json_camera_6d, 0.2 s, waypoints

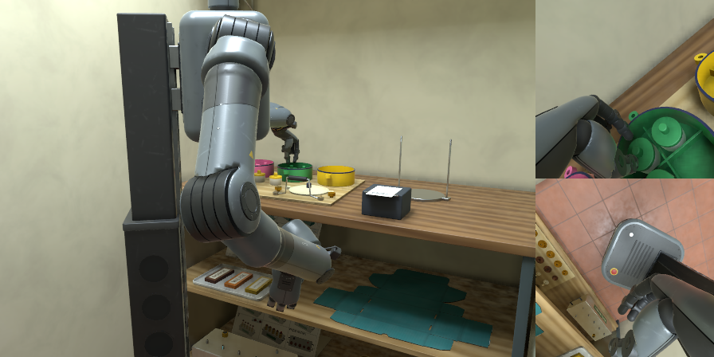R 52 261 1117, 1 15 99, -23 96 -14, 35, tips 17 21 124, 26 72 125, 6 73 124, -15 73 121. L 93 -76 1870, 1 98 20, -53 18 -83, 10, tips 16 -28 124, 25 -65 125, 6 -44 74, -13 -40 66. Base. Camera 1244, -1 -98 -21
{"right": {"position": [0.052, 0.261, 1.117], "rotation": [0.973, 0.227, -0.042, -0.231, 0.962, -0.144], "gripper": 0.035, "thumb": [0.017, 0.021, 0.124], "index": [0.026, 0.072, 0.125], "middle": [0.006, 0.073, 0.124], "ring": [-0.015, 0.073, 0.121]}, "left": {"position": [0.093, -0.076, 1.870], "rotation": [0.846, 0.104, -0.523, -0.534, 0.175, -0.827], "gripper": 0.010, "thumb": [0.016, -0.028, 0.124], "index": [0.025, -0.065, 0.125], "middle": [0.006, -0.044, 0.074], "ring": [-0.013, -0.040, 0.066]}, "base": [0.000, 0.000, 0.000]}

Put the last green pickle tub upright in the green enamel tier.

{"right": {"position": [0.052, 0.261, 1.116], "rotation": [0.973, 0.227, -0.042, -0.231, 0.962, -0.143], "gripper": 0.035, "thumb": [0.017, 0.021, 0.124], "index": [0.026, 0.072, 0.125], "middle": [0.006, 0.073, 0.124], "ring": [-0.015, 0.073, 0.121]}, "left": {"position": [0.062, -0.091, 1.854], "rotation": [0.878, 0.093, -0.470, -0.479, 0.181, -0.859], "gripper": 0.010, "thumb": [0.016, -0.028, 0.124], "index": [0.026, -0.065, 0.125], "middle": [0.006, -0.044, 0.075], "ring": [-0.013, -0.040, 0.066]}, "base": [0.000, 0.000, 0.000]}
